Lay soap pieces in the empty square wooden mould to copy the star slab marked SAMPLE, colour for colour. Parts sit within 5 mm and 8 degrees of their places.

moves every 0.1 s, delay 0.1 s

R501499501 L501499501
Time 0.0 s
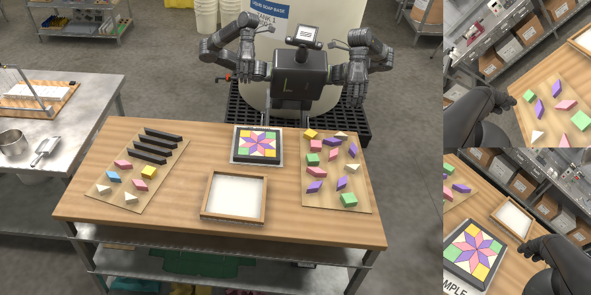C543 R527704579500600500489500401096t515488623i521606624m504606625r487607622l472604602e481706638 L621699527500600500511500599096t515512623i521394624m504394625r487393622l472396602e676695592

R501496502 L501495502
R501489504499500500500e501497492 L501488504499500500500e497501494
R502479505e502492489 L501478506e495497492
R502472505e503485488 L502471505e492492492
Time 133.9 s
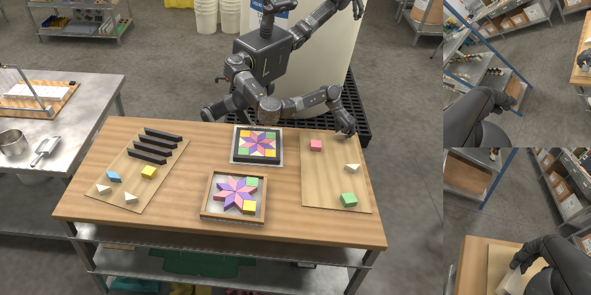C543 R640769554500600500580500440034t515522624i524571625m506572625r491540559l479540553e547724537 L646669653500600500433500574096t515512623i521394624m504394625r487393622l472396602e657675720

R474461480e475478488
R462474469t499507499r500502499e460486484
R454488462501501500500e451496484
R451496460e446500486
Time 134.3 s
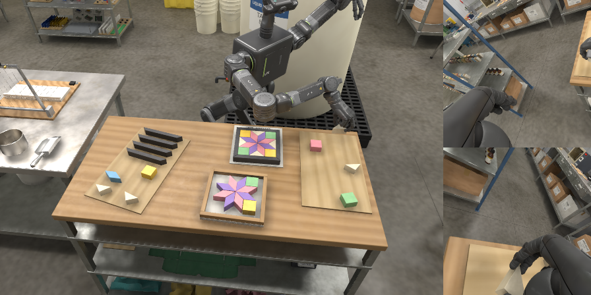C543 R630756546500600500580500440034t514522624i524571625m506572625r490542557l478541552e533717531 L646669654500600500433500574096t515512623i521394624m504394625r487393622l472396602e657675720

R451498459500501501500
R451499460500501501500
R451499460
R450499459500501500500
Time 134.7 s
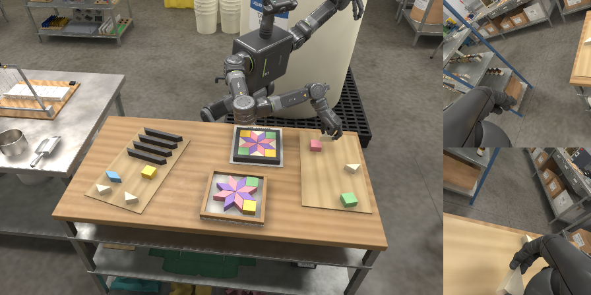C543 R614755532500600500579500439034t514522624i524571625m506572625r490543557l478541552e518717528 L645669653500600500433500574096t515512623i521394624m504394625r487393622l472396602e657675720

R451499460e447499504
R451499459500501500500e450497506
R451499460e452497509
R451500459
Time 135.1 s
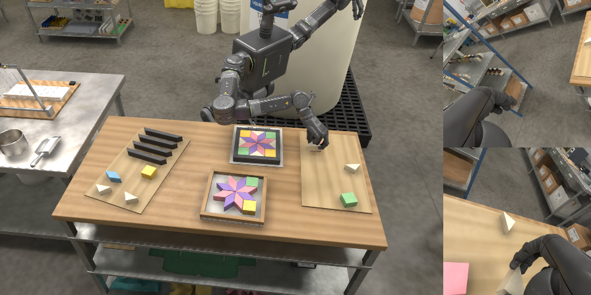C543 R596755517500600500579500438034t514522624i524570625m506572625r490543557l478541552e498717530 L645668653500600500433500574096t515512623i521394624m504394625r487393622l472396602e657674721

R452498460500501500500
R452500460
R452499459500502500500
R452499460
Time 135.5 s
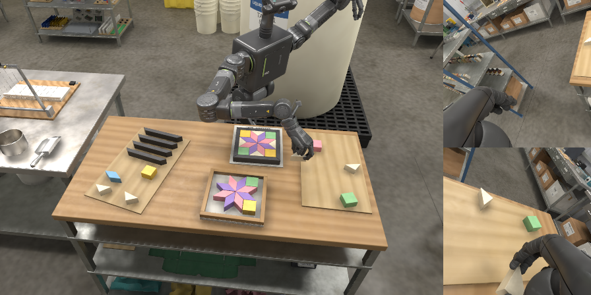C543 R577755502500600501578500437034t514522624i524570625m506572625r490543557l478541552e482717534 L645669653500600500433500574096t515512623i521394624m504394625r487393622l472396602e657675721

R452500460
R452499460499501500500
R453499460t501506499
R452499460
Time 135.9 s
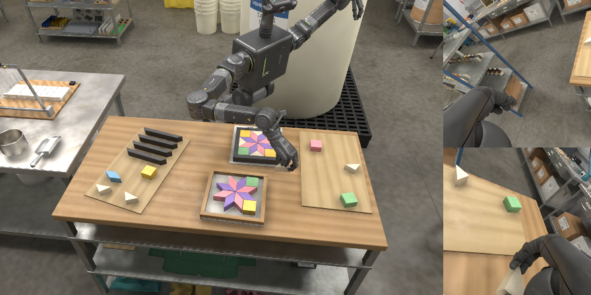C543 R559755486500600501577500436034t514522624i524570625m506572625r490543557l478541552e472717538 L645669653500600500433500574096t515512623i521394624m504394625r487393622l472396602e657675721

R452499460500501500500
R452499460
R452499460500502500500e499498500
R453499460e503497498
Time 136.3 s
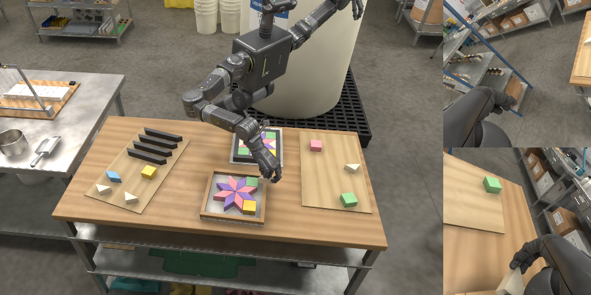C543 R540755471500600500576500435034t514522624i524570625m506572625r490543557l478541552e468717541 L645668653500600500433500574096t515512623i521394624m504394625r487393622l472396602e657675721

R453499460499501501500e508497495
R453498460
R456500462499501501500
R460503466
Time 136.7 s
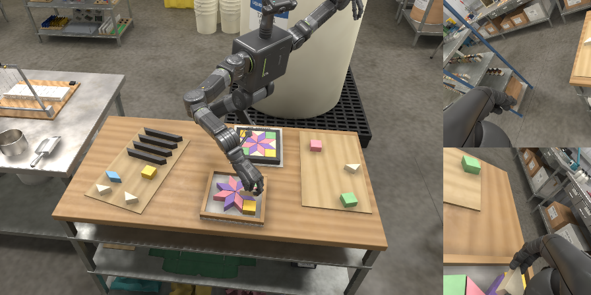C543 R522755455500600500576500434034t514522624i524570625m506572625r490543557l478541552e471716539 L645668653500600500433500574096t515512623i521394624m504394625r487393622l472396602e657675720

R470506474
R481510484
R492509493
R497505498
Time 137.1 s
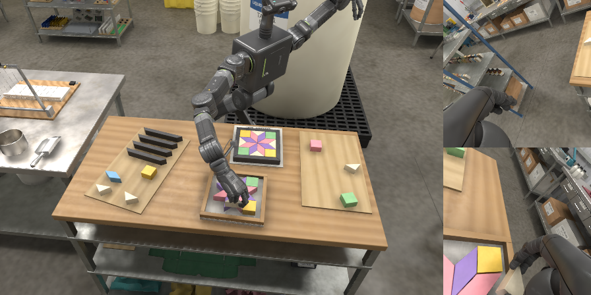C543 R509758445500600500575500434034t514522624i524570625m506572625r490543557l478541552e480716535 L645668653500600500433500574096t515512623i521394624m504394625r487393622l472396602e657675720

hold
R500499501
hold
hold
R501499502500501500500
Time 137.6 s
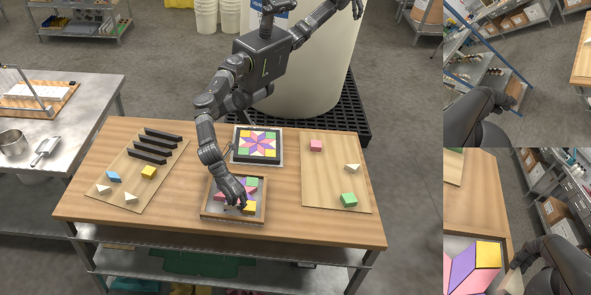C543 R508759444500600500575500434034t514522624i524570625m506572625r490543557l478541552e481717534 L645668653500600500433500574096t515512623i521394624m504394625r487393622l472396602e657675720

R502501503500502499500
R501506503
R501510501500501500500
R501510501
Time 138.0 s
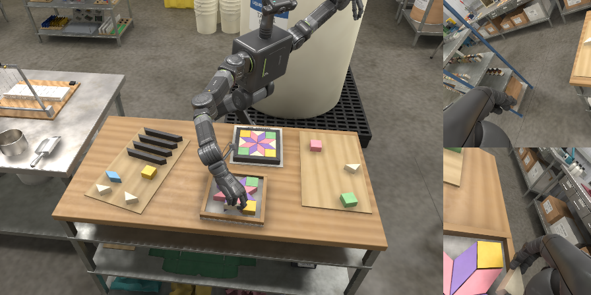C543 R509761445500600500574500433034t514522624i524570625m506572625r490543557l478541552e479718535 L645668653500600500433500574096t515512623i521394624m504394625r487393622l472396602e657675720

R502508502
R502505505
R502503506
R501501506
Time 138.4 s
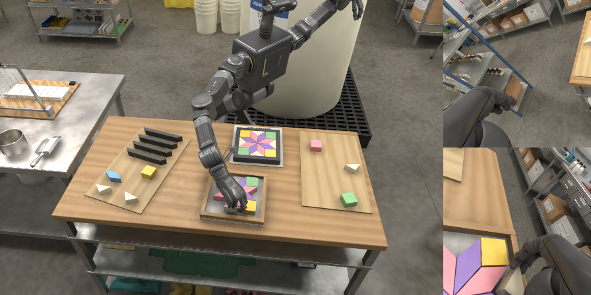C543 R509764445500600500574500432034t514522624i524570625m506572625r490543557l478541552e478719536 L645668653500600500433500574096t515512623i521394624m504394625r487393622l472396602e657675720

R501500505t501505499m500497499
Rt500502500i500499500m500499500
Rt500499500i500501500m500501500
Rt500499500i500502500m500501500
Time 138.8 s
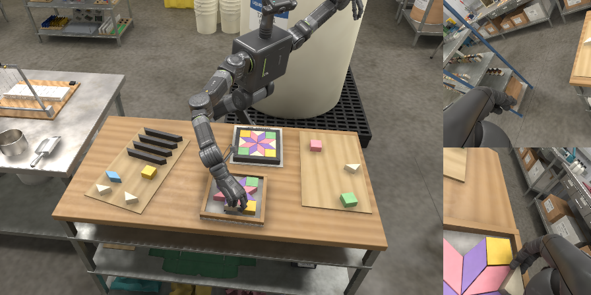C543 R509765447500600500574500432034t515522624i524571625m506572625r490543557l478541552e475719537 L645668653500600500433500574096t515512623i521394624m504394625r487393622l472396602e657675720

Rt500498500i500502500m500502500
Rt500497500i500503500m500503500
Rt500495500i500505500m500504500r500500502l500499502
Rr500497504l501498503
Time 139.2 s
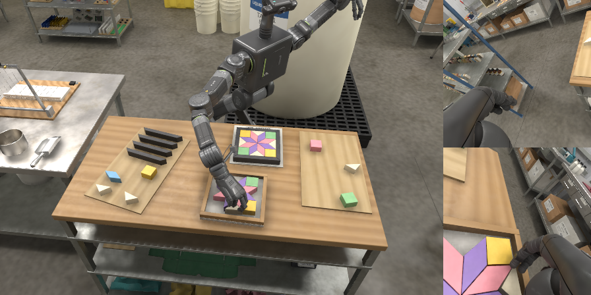C543 R509765447500600500574500432041t514519624i524574626m506575625r490543557l478541553e475719537 L645668653500600500433500574096t515512623i521394624m504394625r487393622l472396602e657675720

Rr500497504l501498503
Rr500500502l501498503
Rr500500502l500500502
Rr500500502l500500502
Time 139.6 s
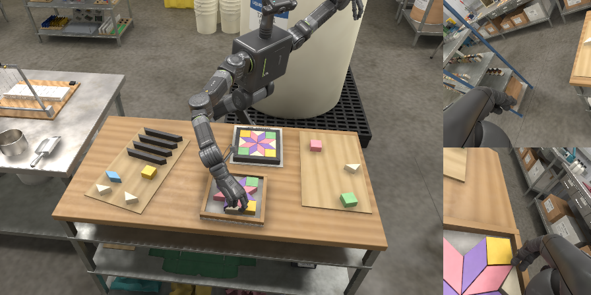C543 R509765447500600500574500432046t514516624i524577626m506577625r490540563l479538557e475719537 L645668653500600500433500574096t515512623i521394624m504394625r487393622l472396602e657675720

Rr500500502
Rr500500502l500500502
Rr500500502
Rr500500502l500501501
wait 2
R502499501
hold
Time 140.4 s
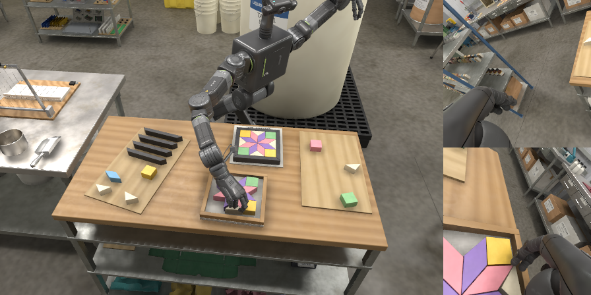C543 R509765447500600500574500432046t514516624i524577626m506577625r490541566l478539559e475719537 L645668653500600500433500574096t515512623i521394624m504394625r487393622l472396602e657675720

hold
hold
R505484503
R511471507500498500500
R527469515500492499500
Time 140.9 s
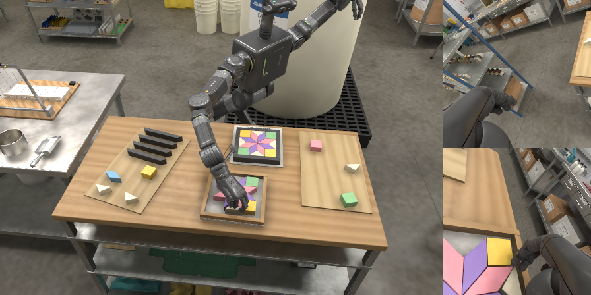C543 R510764447500600500574500432046t514516624i524577626m506577625r490541566l478539559e475719537 L645668653500600500433500574096t515512623i521394624m504394625r487393622l472396602e657675720

R541481523500485500500i500501500m500501500
R551492528500480500500e504497497
R553497529500479500500
R554498530501479500500
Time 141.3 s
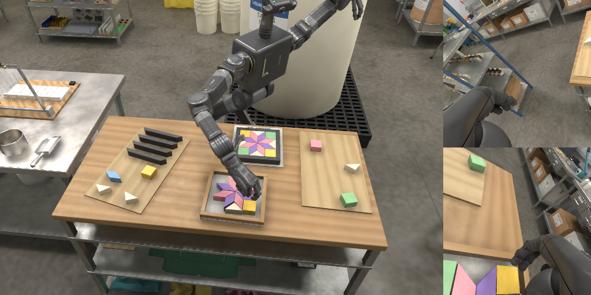C543 R523756454500600500583500445047t514516624i524578626m506578625r490541566l478539559e475717537 L645668653500600500433500574096t515512623i521394624m504394625r487393622l472396602e657675720

R553499530501479500500
R553499529500479500500
R553499529500478500500
R552499529500478500500
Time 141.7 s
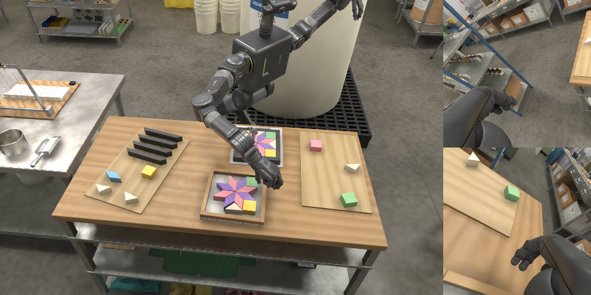C543 R543756465500600500595500470047t514516624i524578626m506578625r490541566l478539559e480718535 L645669653500600500433500574096t515512623i521394624m504394625r487393622l472396602e657675720

R552499530501479500500e527501491
R552499529500479500500e530500491
R553498529500479499500e533500491
R552498529500479499500e536501492
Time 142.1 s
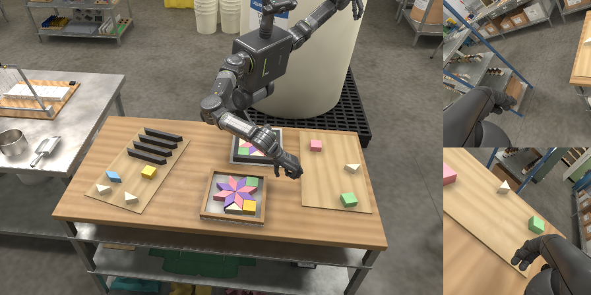C543 R562756476500600500600500497047t514516624i524578626m506578625r490541566l478539559e490719531 L645669653500600500433500574096t515512623i521394624m504394625r487393622l472396602e657675720

R552499530501479500500e541501493
R552499530500479500500e544499494
R552499529500479500500
R551499529500479500500
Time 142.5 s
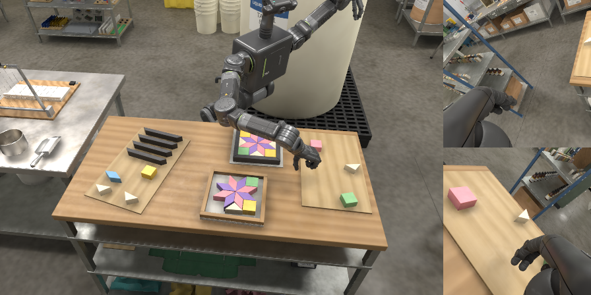C543 R582756487500600500597500525047t514516624i524578626m506578625r490541566l478539559e504719529 L645669653500600500433500574096t515512623i521394624m504394625r487393622l472396602e657675720

R551498528500480500500
R547499527500483500500
R541499524500488499500
R531499519500493499500
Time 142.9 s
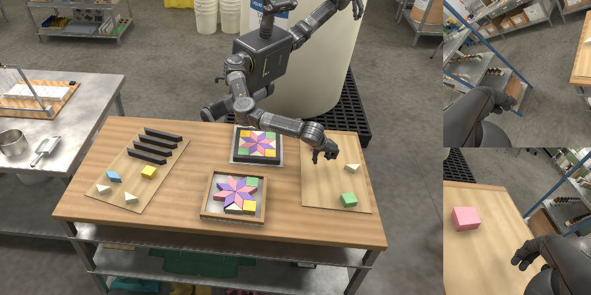C543 R602756497500600500587500549047t514516624i524578626m506578625r490541566l478539559e524719529 L645669653500600500433500574096t515512623i521394624m504394625r487393622l472396602e657675720

R521499513
R510499506
R503499502
R500499500500500500500
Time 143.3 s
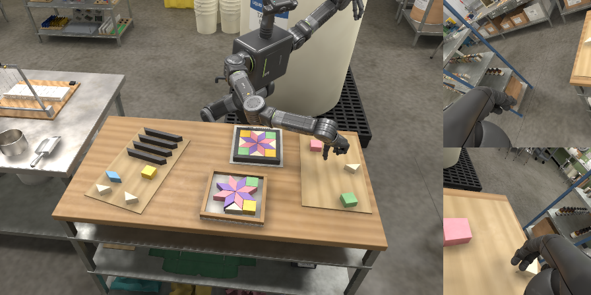C543 R611756503500600501584500555047t514516624i524578626m506578625r490541566l478539559e532719531 L646669653500600500433500574096t515512623i521394624m504394625r487393622l472396602e657675720

hold
hold
hold
hold
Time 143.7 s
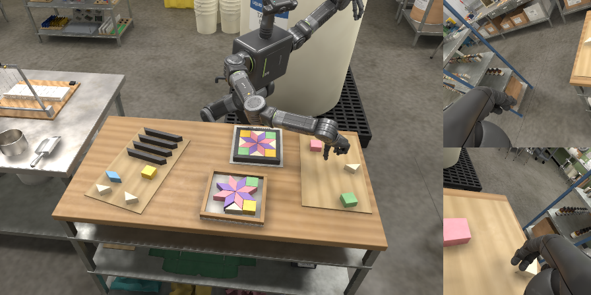C543 R612756503500600501584500555047t514516624i524578626m506578625r490541566l478539559e533719531 L646669653500600500433500574096t515512623i521394624m504394625r487393622l472396602e657675720

hold
R497499500
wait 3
B501501500
B507506500
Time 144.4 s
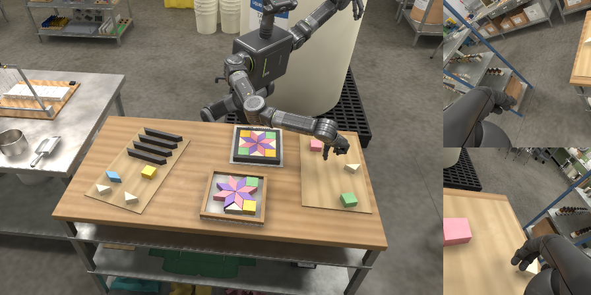C543 R611756502500600501584500555047t514516624i524578626m506578625r490541566l478539559e532719531 L645669653500600500433500574096t515512623i521394624m504394625r487393622l472396602e657675720

R499499501 B518516500
B529527500
B536534500
B539536500
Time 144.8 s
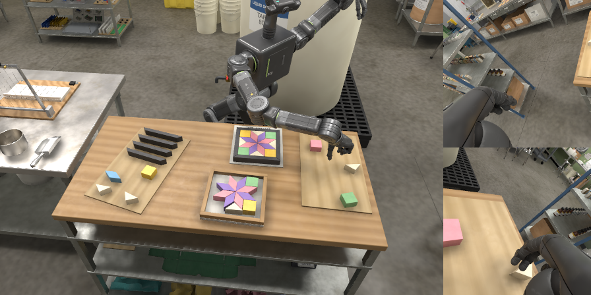C543 R618755502501600500584499555047t514516624i524578626m506578625r490541566l478539559e540719530 L652668653501600500433501574096t515512623i521394624m504394625r487393622l472396602e665675720

B535533500
B526524500
B514513500
hold
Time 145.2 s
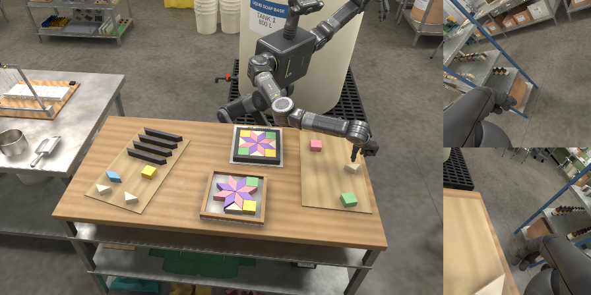C543 R641756500499600501584500555047t514516624i524578626m506578625r490541566l478539559e560719528 L676669651499600500433499574096t515512623i521394624m504394625r487393622l472396602e685675718

hold
hold
hold
hold
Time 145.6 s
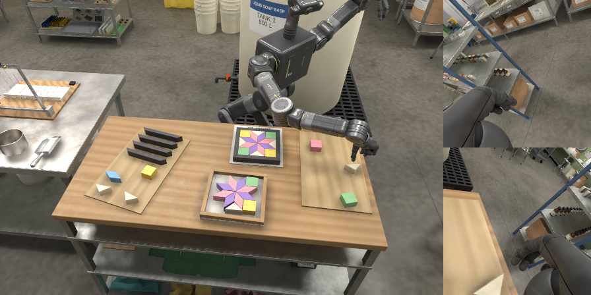C543 R639755500501600500584499555047t514516624i524578626m506578625r490541566l478539559e560719528 L673668651501600500433500574096t515512623i521394624m504394625r487393622l472396602e686674718

hold
hold
hold
hold
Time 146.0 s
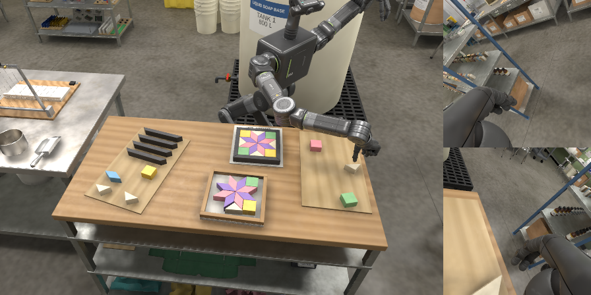C543 R641756500500600501584500555047t514516624i524578626m506578625r490541566l478539559e561719528 L675669651500600500433500574096t515512623i521394624m504394625r487393622l472396602e686675718

hold
hold
R499510501
R498521501
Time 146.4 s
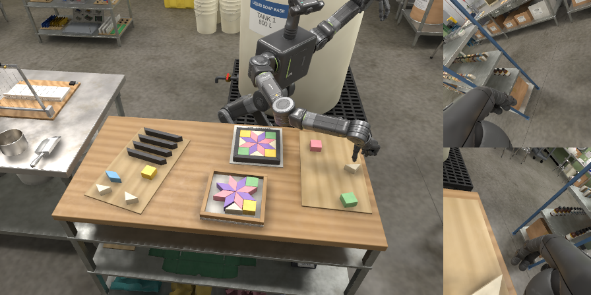C543 R640756500500600501584500555047t514516624i524578626m506578625r490541566l478539559e561719528 L675669651500600500433500574096t515512623i521394624m504394625r487393622l472396602e686675718

R497525501
R498519500
R499510500
hold
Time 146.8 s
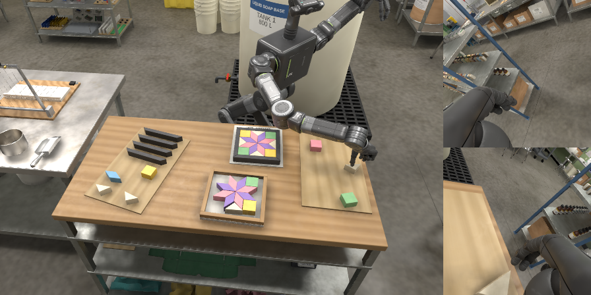C543 R640764500500600501584500555047t514516624i524578626m506578625r490541566l478539559e560723528 L675669651500600500433500574096t515512623i521394624m504394625r487393622l472396602e686675718

hold
hold
R498507500499500500500
R498515500
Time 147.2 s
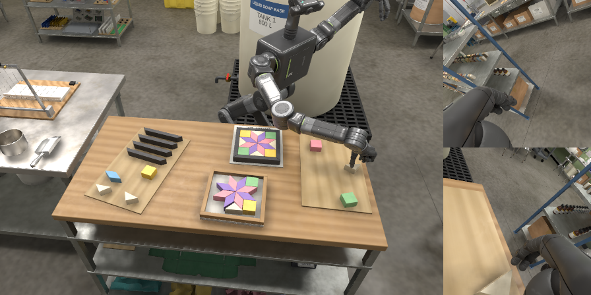C543 R640766500500600500584500555047t514516624i524578626m506578625r490541566l478539559e560724528 L675669651500600500433500574096t515512623i521394624m504394625r487393622l472396602e686675718

R497518500
R498512500
R499506500
hold
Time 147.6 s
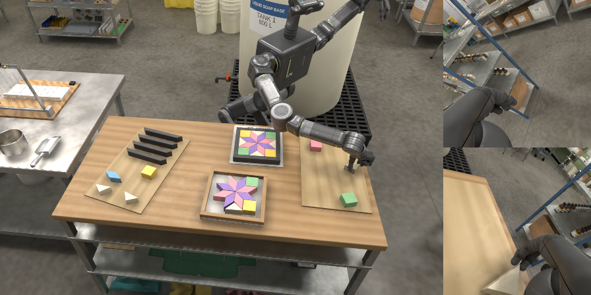C543 R640771500500600500584500555047t514516624i524578626m506578625r490541566l478539559e560726529 L675669651500600500433500574096t515512623i521394624m504394625r487393622l472396602e686675718

hold
Rt501503500i500497500m500497500
Rt501509500i500491500m500491500
Rt500502500i500497500m500497500
Rt500506499i500497499m500497499r500500499l501500499
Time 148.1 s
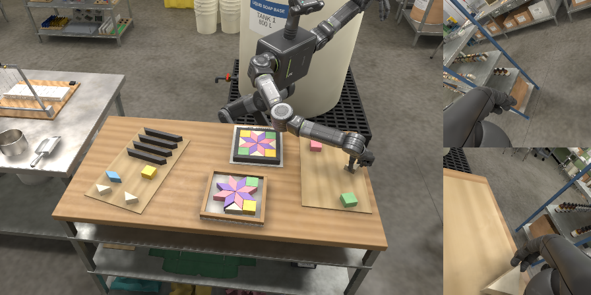C543 R640771500500600500584500555037t515520624i524573626m506573626r490541566l478539559e560727529 L675669651500600500433500574096t515512623i521394624m504394625r487393622l472396602e686675718

Rt500507499i499498499r500500497l501500497
Ri499497499m500497499
Ri499496499r500500497l500500497
Rm500497499r500500497
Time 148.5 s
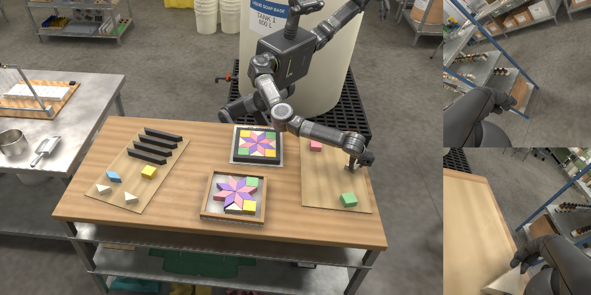C543 R640771500500600500584500555035t515523624i524573625m506573625r490541563l479539557e560727529 L675669651500600500433500574096t515512623i521394624m504394625r487393622l472396602e686675718

Rt500505499i500496500l500500498
Rt500506499r500500497l501501498
R499493501m500498500
R499483501
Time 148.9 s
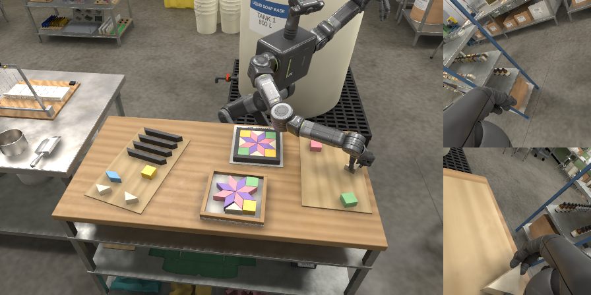C543 R640771500500600500584500555034t515523624i524572625m506571624r490540560l479540554e560727529 L675669651500600500433500574096t515512623i521394624m504394625r487393622l472396602e686675718

R494470499500502500500t501506499i499495499m500498500r500501498l500501499
R486459496500503500500e486480495
R474461492500508500500
R464472488500513500500
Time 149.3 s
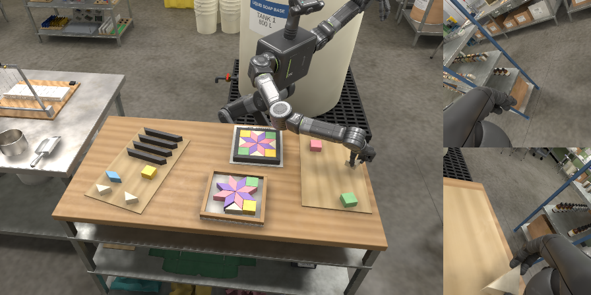C543 R637760499500600499585500552033t515523624i524572625m506571625r491541558l479541553e555721527 L675669651500600500433500574096t515512623i521394624m504394625r487393622l472396602e686675718

R458487486500518500500
R456495484500521500500
R456499484500521500500
R456499485500521500500 L499499501
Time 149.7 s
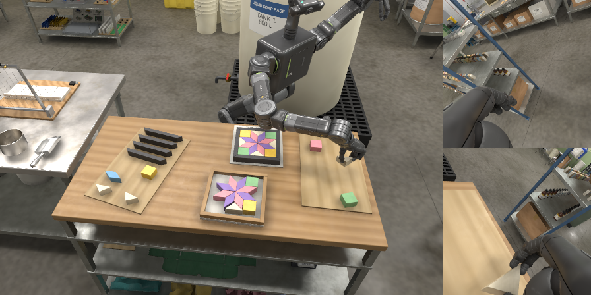C543 R624755494500600499594501534033t515523624i524572625m506571625r491541558l479541553e540721526 L675669651500600500433500574096t515512623i521394624m504394625r487393622l472396602e686675718

R457498486500520500500e454497506
R457498485500521500500e454495509
R457498485500520499500
R457499485500521500500
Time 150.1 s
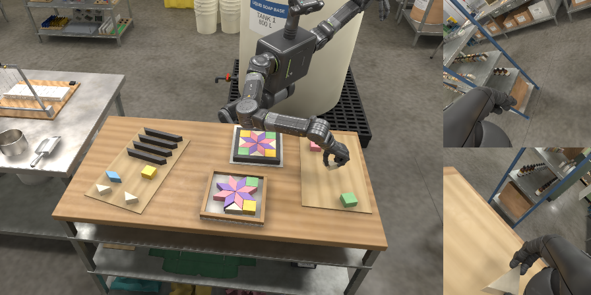C543 R605755488500600499600500504033t515523624i524572625m506571625r491541558l479541553e518720529 L675669651500600500433500574096t515512623i521394624m504394625r487393622l472396602e686675718

R457499485500520500500
R458499485500521500500
R457499485500521500500
R458499485500521500500
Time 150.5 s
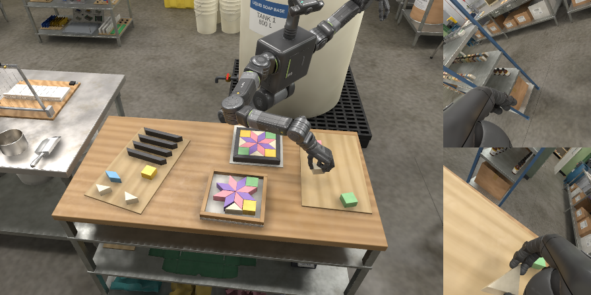C543 R591755482500600499598500481033t515523624i524572625m506571625r491541558l479541553e508719533 L675669651500600500433500574096t515512623i521394624m504394625r487393622l472396602e686675718

R457499485500520500500
R458499485500520500500
R458499485500521500500
R458499485500521500500
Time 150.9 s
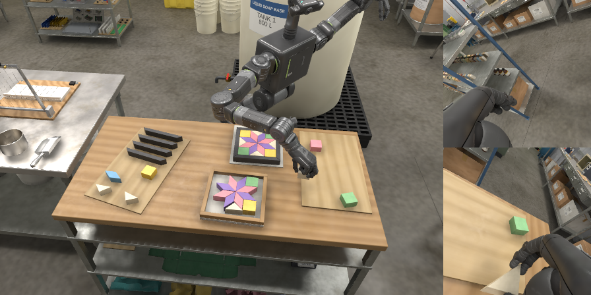C543 R575755477500600500589500455033t515523624i524572625m506571625r491541558l479541553e497718538 L674668651500600500433500574096t515512623i521394624m504394625r487393622l472396602e686675718

R457499485500521501500
R458499485500520501500
R458499485500520500500
R458499485500520500500
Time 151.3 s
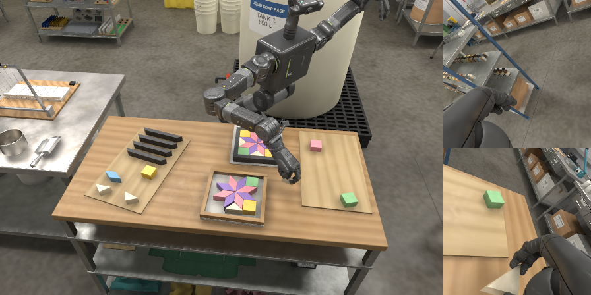C543 R557755470499600500572500430033t515523624i524572625m506571625r491541558l479541553e488715545 L674668651500600500433500574096t515512623i521394624m504394625r487393622l472396602e686675718

R458498485500521500500
R459498485499521501500
R459500485499519501500
R460503485500516501500
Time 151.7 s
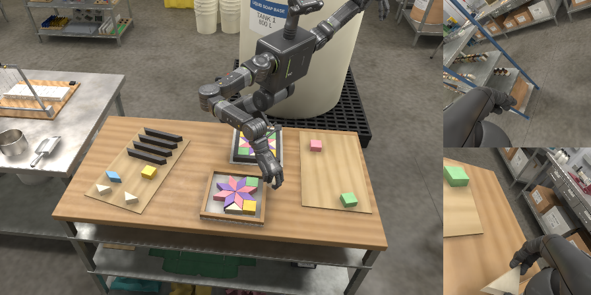C543 R542755465500600500553500415033t515523624i524572625m506571625r491541558l479541553e484714548 L674668651500600500433500574096t515512623i521394624m504394625r487393622l472396602e686675718

R468507488500511500500
R480511493
R491510497
R497505499
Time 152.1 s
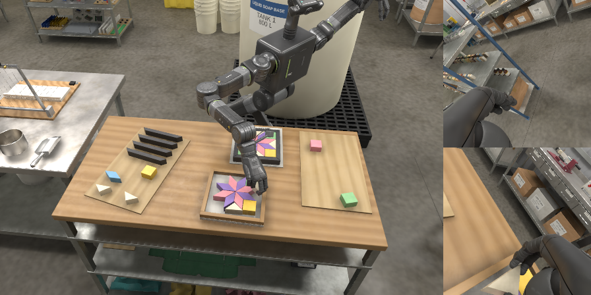C543 R530758460500600500539500408033t515523624i524572625m506571625r491541558l479541553e482713551 L674668651500600500433500574096t515512623i521394624m504394625r487393622l472396602e686675718

hold
hold
hold
R501499500500501500500
R501500500
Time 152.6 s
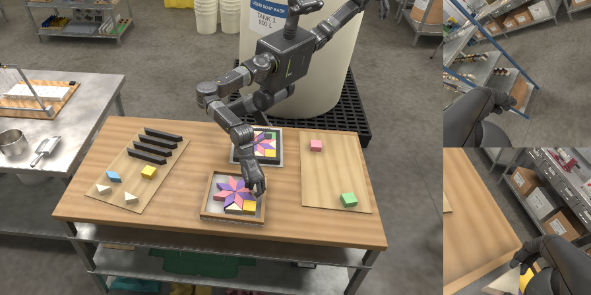C543 R529759460499600500539500408033t515523624i524572625m506571625r491541558l479541553e482713551 L674668651500600500433500574096t515512623i521394624m504394625r487393622l472396602e686675718

R501505500501500497500
R501511499502499494500
R499512499502499494500
R498510500
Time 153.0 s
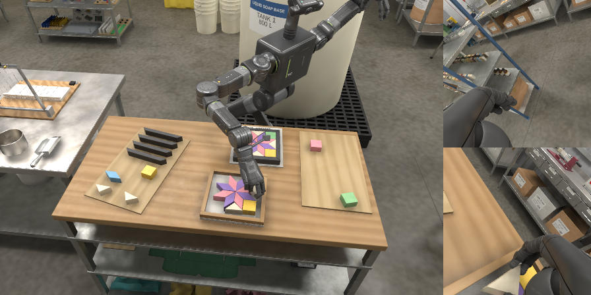C543 R529763460505600502539500408033t515523624i524572625m506571625r491541558l479541553e482714551 L674668651500600500433500574096t515512623i521394624m504394625r487393622l472396602e686675718

R497505501
R496503502
R496501501
R497501501t500505499i499496499m501499500r499501500
